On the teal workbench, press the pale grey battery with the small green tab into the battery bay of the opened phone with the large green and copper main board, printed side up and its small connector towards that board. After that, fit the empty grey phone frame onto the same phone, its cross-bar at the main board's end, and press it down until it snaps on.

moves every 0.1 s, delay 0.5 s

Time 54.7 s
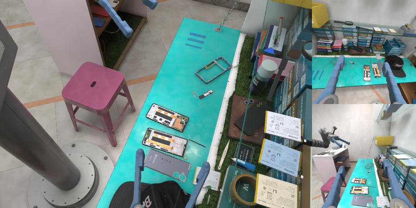C558 R509625294526507596596487475124e412633212 L492619396576550458451502413124e410625491

hold
Re500493497
Re500482492
Re500472488
Re501467487
Re501466489
Re502468490
Re502470492
Re502473494
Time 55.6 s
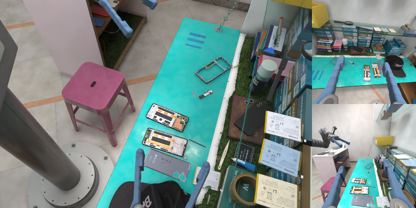C558 R509625294526507596596487475124e412631211 L492619396576550458451502413124e410625491

Re502475495
Re503478496
Re503480497
Re503482498
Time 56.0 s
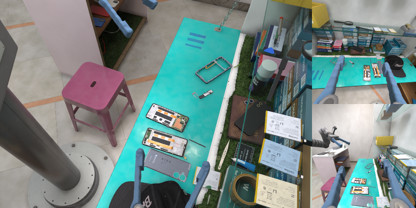C558 R509625294526507596596487475124e412621207 L492619396576550458451502413124e410625491

Re503483498
Re503484498
hold
Re503487499
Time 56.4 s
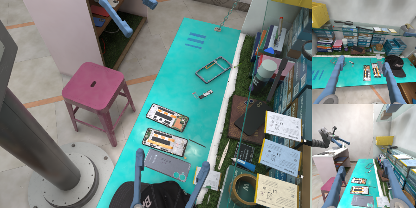C558 R509625294526507596596487475124e413614206 L492619396576550458451502413124e410625491

hold
Re503486500
hold
Re503486500
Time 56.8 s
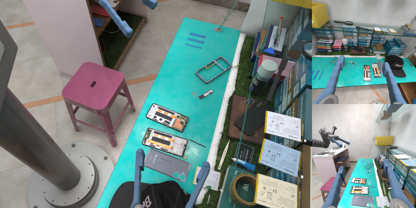C558 R509625294526507596596487475124e414608205 L492619396576550458451502413124e410625491

hold
Re503487500
hold
Re504487501
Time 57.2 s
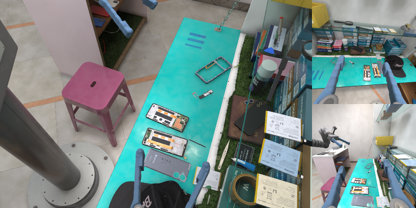C558 R509625294526507596596488475124e414605205 L492619396576550458451502413124e410625491

hold
Re504486501
R501502501499501501460
R505505502499505503460
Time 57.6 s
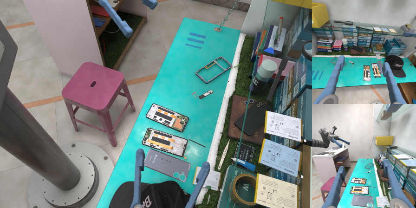C558 R509625294526507596596488475124e415601205 L492619396576550458451502413124e410625491

R509511504498509505460
R515518505497514509500
R518523506495518511500
R520527508494521513474
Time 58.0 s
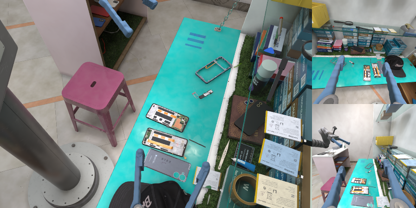C558 R509625294526507596596488475124e416598205 L492619396576550458451502413124e410625491

R521529508494523513500
R521530508494523514500
R521532507495524514500
R520532507494523514500
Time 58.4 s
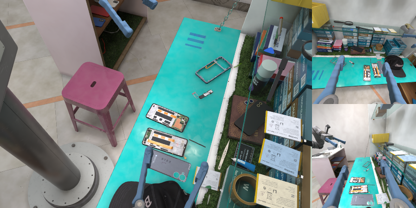C558 R512628295535511593594493466092e416596205 L492619396576550458451502413124e410625491

R520533507494523514500
R520533506494523513500e525491510
R519535506494524513500e530494513
R518537505494524514500e533496516
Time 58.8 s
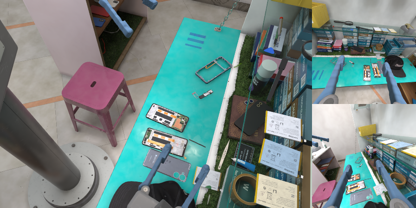C558 R518637298552522582584503446080e415596205 L492619396576550458451502413124e410625491

R517539506494523514500
R517538506494523514500
R517539506493523514500
R516539506493523514500
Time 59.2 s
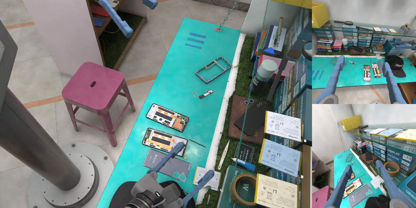C558 R525647300566535566567510427080e420595207 L492619396576550458451502413124e410625491

R516539505494523514500
R515540505494523514500
R515541505494523514500
R515541506494523514500
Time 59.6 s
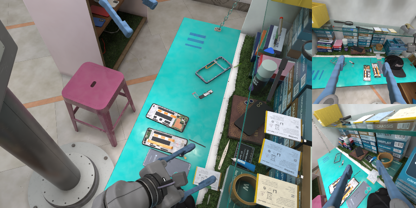C558 R530659302574549547546514412080e431594212 L492619396576550458451502413124e410625491

R514542505494523514500
R513543505493523514500
R513543505494523514500
R512543505494523514500
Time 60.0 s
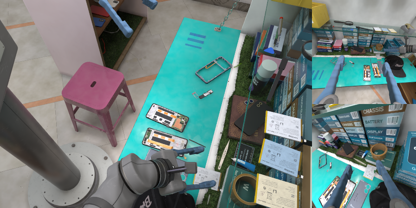C558 R535671303574562525521514403080e445594222 L492619396576550458451502413124e410625491

R511539505495521512500
R508532504495517510500e523509547
R505523503496512507500
hold
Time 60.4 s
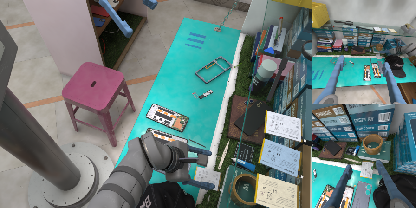C558 R540684305568574504496509401080e458595236 L492619396576550458451502413124e410625491

R501507501
R501502500500501501500
R500501500
hold
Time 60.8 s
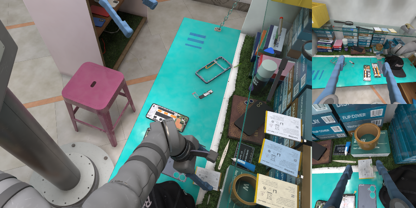C558 R543696306557581487474502403080e468599252 L492619396576550458451502413124e410625491

hold
R502508499
R504517498500501500500
R505524497
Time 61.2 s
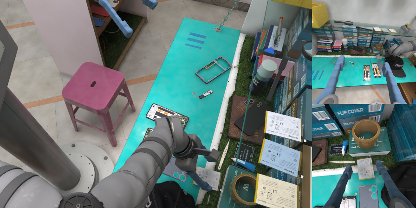C558 R544698306554583483470500405080e470600258 L492619396576550458451502413124e410625491

R505525498
R504523498
R504518499
R502513499
hold
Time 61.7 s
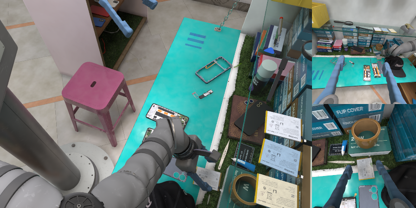C558 R544699306554583483470500405080e471601258 L492619396576550458451502413124e410625491

hold
hold
hold
R500500500500500500473
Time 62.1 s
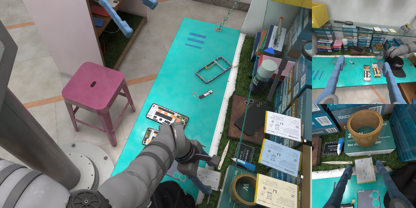C558 R546707305553583483469500405080e471606260 L492619396576550458451502413124e410625491

hold
hold
hold
hold
hold
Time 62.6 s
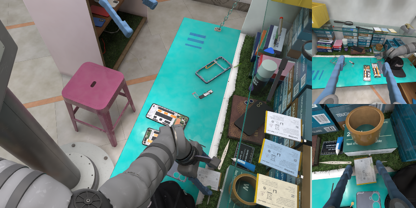C558 R546709305553583483469500405080e471607261 L492619396576550458451502413124e410625491

hold
hold
R498489504
R495478509
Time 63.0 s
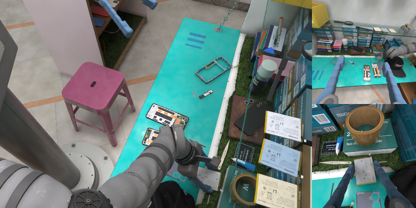C558 R546709305553583483469500405062e471607261 L492619396576550458451502413124e410625491

R488468520500501500500
R482466532500502501500
R474475545500503502500e509482525
R468485556500504503500e512488537
R464494562501504503500e512494545
R462498564501505503500e511498549
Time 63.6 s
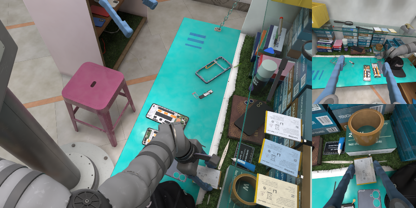C558 R545707306554583483469500405062e471606260 L492619396576550458451502413124e410625491

R462500565501505503500e509500552
R461500566501505503500e507501555
R461500566501505503500e505502557
R462500565501504502500e502502558
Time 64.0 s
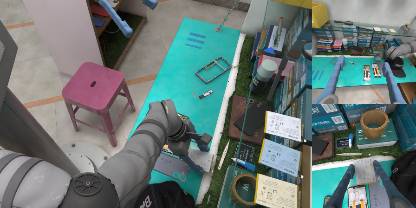C558 R537698320552584482466500406062e473601265 L492619396576550458451502413124e410625491

R464502562501504502500
R466505557501503502500
R473511546501503502500
R480517534
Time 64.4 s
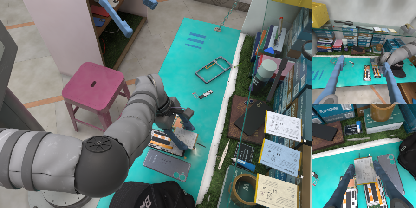C558 R526698340548585480462500408062e476600281 L492619396576550458451502413124e410625491

R487522522501501501500
R492523514
R495518507
hold
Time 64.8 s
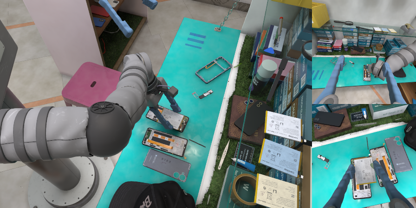C558 R515698359546586479458500409062e477601298 L492619396576550458451502413124e410625491

hold
hold
R500500500
hold
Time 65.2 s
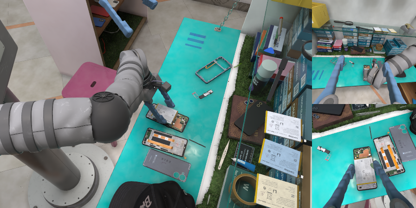C558 R511705366544587479456500410062e475606307 L492619396576550458451502413124e410625491

R500500500
R500502500500501500500
R500505500
R500506500
R500505500
hold
R500502500500500500510
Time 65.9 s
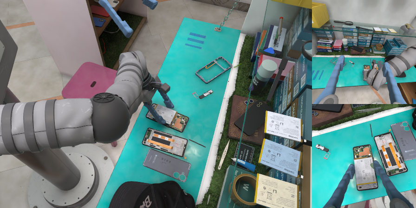C558 R510707367544587479457501410062e475608308 L492619396576550458451502413124e410625491

hold
hold
hold
hold
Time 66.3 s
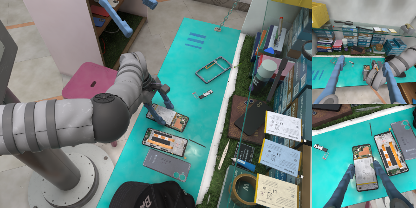C558 R510708367544587479456500410062e474609309 L492619396576550458451502413124e410625491

hold
hold
hold
R500496500
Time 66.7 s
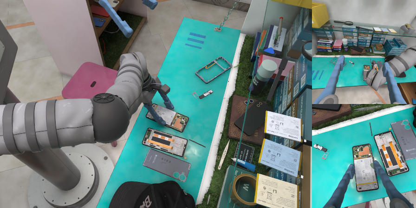C558 R510708367544587479456500410067e474610309 L492619396576550458451502413124e410625491

R500493500
R500493499
R500495499
hold
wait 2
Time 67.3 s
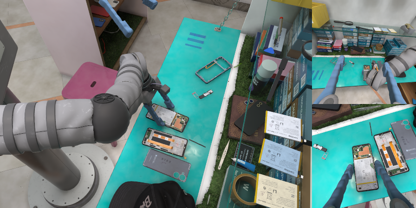C558 R510708367544587479456500410072e474610309 L492619396576550458451502413124e410625491

R500500500500500500466
hold
hold
hold
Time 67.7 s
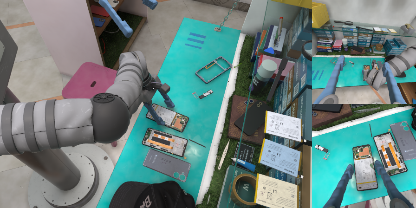C558 R510707366544587479456501410072e475608308 L492619396576550458451502413124e410625491

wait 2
R500502500
R500505500
R500508500
R500509500
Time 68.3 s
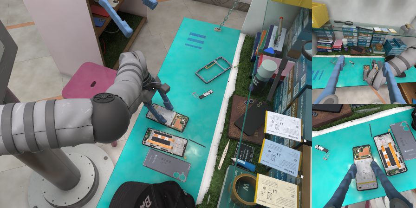C558 R510707366544587479456501410038e475608308 L492619396576550458451502413124e410625491

R501508500
hold
R500504500500500500500
R500500500
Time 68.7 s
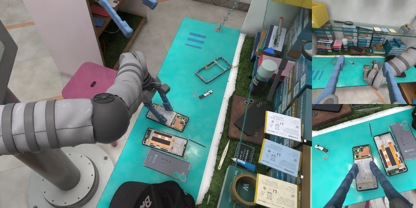C558 R510707366544587479456500410038e475609308 L492619396576550458451502413124e410625491

R500495500
R500490500
R500488500
hold
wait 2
